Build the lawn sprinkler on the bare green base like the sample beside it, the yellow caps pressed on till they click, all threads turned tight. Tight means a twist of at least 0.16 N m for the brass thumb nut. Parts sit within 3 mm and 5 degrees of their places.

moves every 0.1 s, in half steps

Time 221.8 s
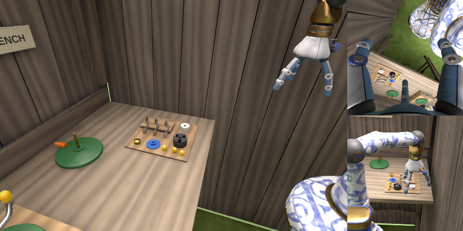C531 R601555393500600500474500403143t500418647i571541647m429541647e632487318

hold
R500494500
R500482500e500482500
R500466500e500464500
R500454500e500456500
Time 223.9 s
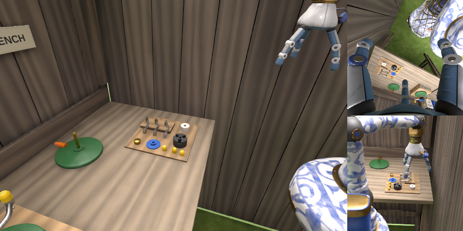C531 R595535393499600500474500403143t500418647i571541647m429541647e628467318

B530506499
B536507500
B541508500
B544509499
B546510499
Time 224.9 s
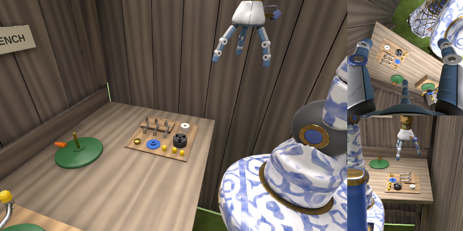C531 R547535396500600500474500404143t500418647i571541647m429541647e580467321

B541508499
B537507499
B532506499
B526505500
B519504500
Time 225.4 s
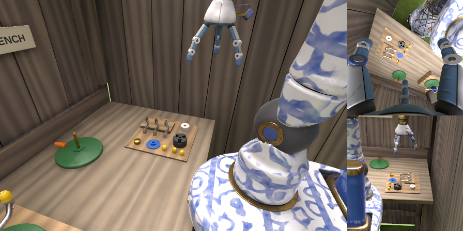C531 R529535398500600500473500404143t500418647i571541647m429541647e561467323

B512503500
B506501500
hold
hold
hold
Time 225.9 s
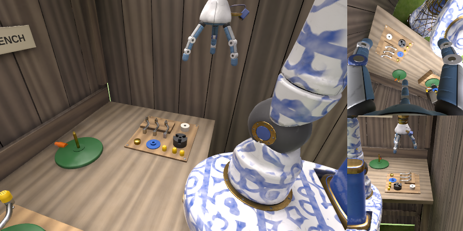C531 R527535398500600500473500404143t500418647i571541647m429541647e558467323

hold
hold
hold
R497500500
R487506503
R468518508499500502500
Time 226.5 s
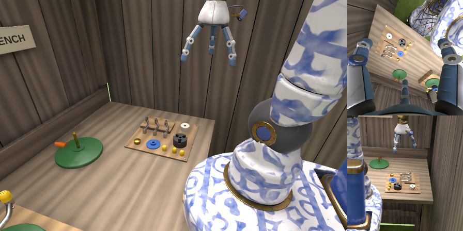C531 R525536398500600500473500404143t500418647i571541647m429541647e557467323

R443532510497498503500
R417546510497498503500e475498547
R398558505497498503500e464500551
R390564496
R386566485500500500500
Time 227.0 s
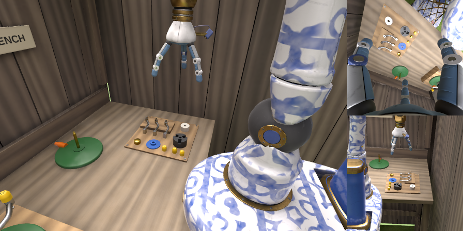C531 R501550399499600497475497403143t500418647i571541647m429541647e548467335

R392564477501502498500e433510526
R406558473503502500500e436510510
R425546472506500499500e447510499
R448532479e464506497
R472516487e481504498
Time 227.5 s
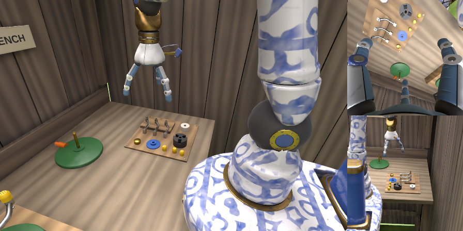C531 R480563392501600500474500403143t500418647i571541647m429541647e532469338

R491506495502500501500
hold
hold
hold
R481506498t500504500i497498500m503498500
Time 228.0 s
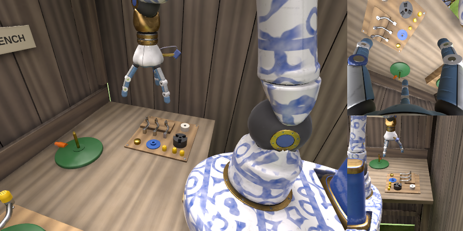C531 R480563392500600500474500403143t500418647i571541647m429541647e532469338

R460516496500496500500t500509500i492495500m508495500
R435528494500490500500t500512500i490494500m510494500
R418536493500486500500t500510500i491495500m509495500
R407542491499484502500t500507500i491495500m509495500
R401544489499482502500t500506500i491495500m509495500
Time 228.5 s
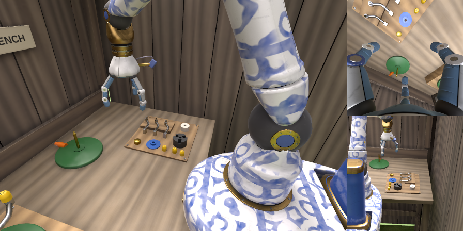C531 R459572390501600500485500401116t500433647i557533647m443533647e516475340

R401544489502480501500t500505500i491495500m509495500
R401544489500480503500t500506500i491495500m509495500
R401542489500482503500t500507500i491495500m509495500e427554511
R401542492500482503500t500508500i490495500m510495500e427560511
R399544491500480503500t500508500i490494500m510494500
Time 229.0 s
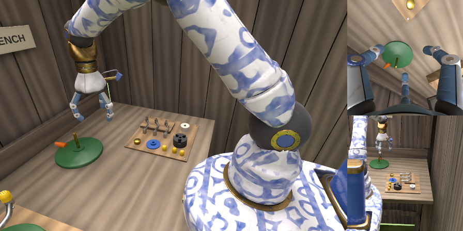C531 R432584387501600500503500400088t500444647i543525647m457525647e496489344

R402544491500480503500t500508500i490494500m510494500
R407542491500484503500t500508500i490494500m510494500
R414538492500488503500t500508500i489494500m511494500
R437532495t500510500i489494500m511494500
R461524497t500512499i495497499m505497499
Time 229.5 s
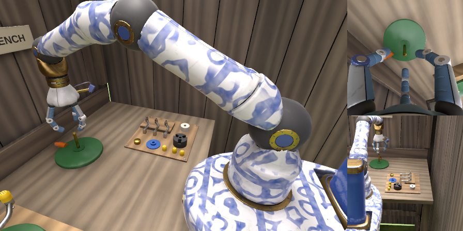C531 R411594385501600499514499401056t500457647i528516647m472516647e481509348

R481510498t500512499i495497499m505497499
R493502499502498501500t500513500
Rt500504499i492495498m508495498
R500500500500500500500t500517493i474485487m526485487
Rt500503500i500500501m500500501
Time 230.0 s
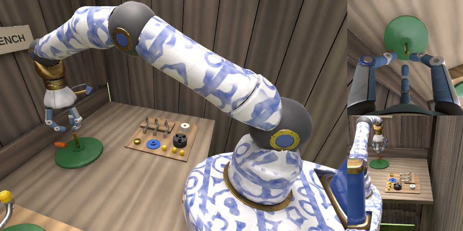C531 R409595384500600500515500401019t500476643i512507641m488507641e479512349

Rt500513497i490494496m510494496
Rt500495504i514508506m486508506
Rt500495502
hold
R502502501t500502501i499499501m501499501
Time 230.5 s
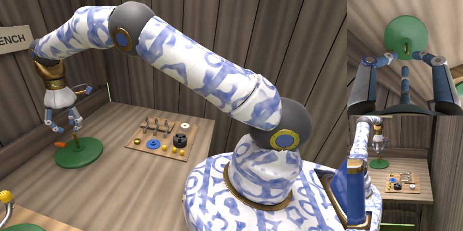C531 R409595384500600500515500401038t500473646i523513646m477513646e479512349

R509510502i497498500m503498500
R514522501t500505500i496498500m504498500
R510536500t500505500i496498500m504498500
R504550501t500505500i496498500m504498500
R502556501t500505500i496498500m504498500
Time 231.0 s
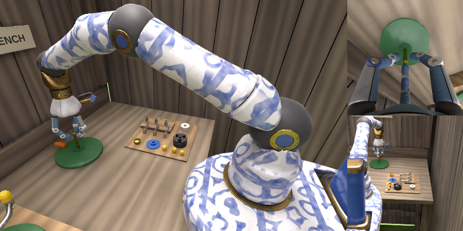C531 R412605385500600500515500401024t500481647i517510646m483510646e479513349

R500552500t500505500i496498500m504498500
R500540500t500505500i496498500m504498500
R500526500t500505500i496498500m504498500
R500512500t500505500i496497500m504497500
Rt500505500i496497500m504497500
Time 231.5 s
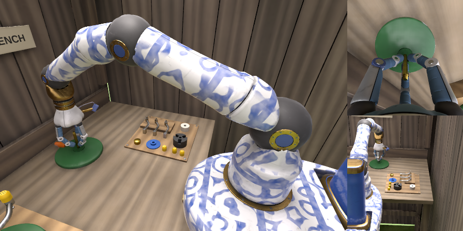C531 R411613385500600500515500401011t500488647i512507647m488507647e477517350

Rt500505500i496497500m504497500
Rt500500499i496498500m505497500
Rt500506497i493496496m507496496
Rt500516491i481489487m519489487
Rt500525484i472484476m528484476
Rt500526483i470483474m530483474
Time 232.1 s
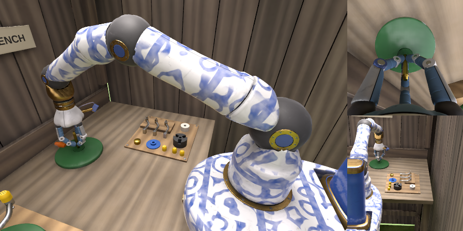C531 R411613385500600500515500401004t500491646i509505646m491505646e477517350

hold
hold
R501496498
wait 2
R503488500
R505482497e502488491
R512478494500494500500e507478488
R519474492499488502500
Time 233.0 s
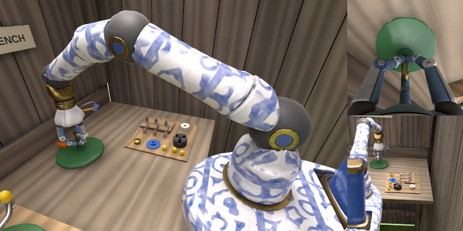C531 R413612384500600500518500402004t500491646i509505646m491505646e477515349

R525476492499484502500
R526474490500482500500
R525488482500480500500i472489477
R528504481500480500500
R525514484498486499500t500494503i500505503m502508503
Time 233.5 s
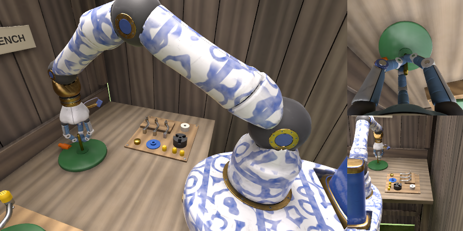C531 R418608383498600500533501406000t500496644i508500645m492493642e482507348

R521520486498494496500i497503502m505508503
R516522490m504511505
R512518492t500499500i495501498m506512501
R509522495t500512494i484492489m520504491
Rt500521487i474486479m531498480
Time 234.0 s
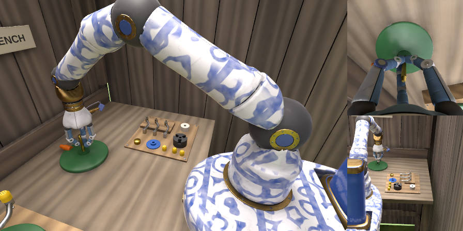C531 R420612382499600500535500406001t500494645i504504645m490491643e482507348

R507510495t500524484i470483473m535495475
Rm531496478
Ri474482475
hold
R500498500500500500500
hold
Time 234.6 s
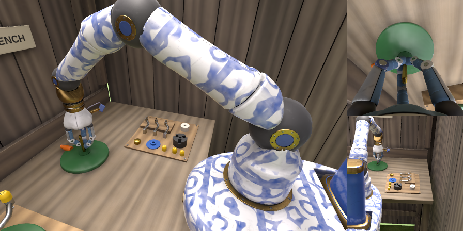C531 R420612382500600500535500406000t500495645i502505645m492491643e481508348

hold
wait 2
Rt500518487i476482477m530495479
Rt500503495i491491489m517502490
R500498497t500480502i515505500m493515501
R500496497t500469503i529513502m477525504
